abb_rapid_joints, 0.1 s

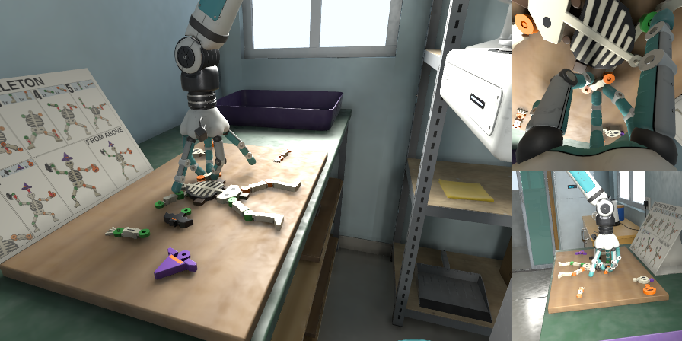R joints 6 48 97 0 34 22, 611 -58 41, 0 0 -100, 88 -48 0, 22, tips 0 -20 147, 101 -33 139, 11 15 147, -11 15 147, -101 -33 138. Torso joints 712. Base. Camera 270 527 325, 33 -86 -39, -94 -35 -4
MoveAbsJ [6.1,48.4,97.0,0.0,34.4,22.5], vmax, fine, tool0;
g_MoveTo 21.5;
Set_thumb [0.0,-19.6,147.4];
Set_index [101.1,-33.2,139.1];
Set_middle [10.9,14.7,146.7];
Set_ring [-11.0,14.8,147.3];
Set_little [-101.3,-33.3,138.1];
Set_torso [712.5];
Set_base [0.0,0.0,0.0];

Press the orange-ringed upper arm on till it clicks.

MoveAbsJ [5.6,47.6,96.1,-0.2,36.1,23.1], vmax, fine, tool0;
g_MoveTo 21.7;
Set_thumb [0.0,-19.5,147.4];
Set_index [104.1,-34.2,137.1];
Set_middle [11.4,15.0,146.8];
Set_ring [-11.1,14.9,147.3];
Set_little [-104.3,-34.3,136.1];
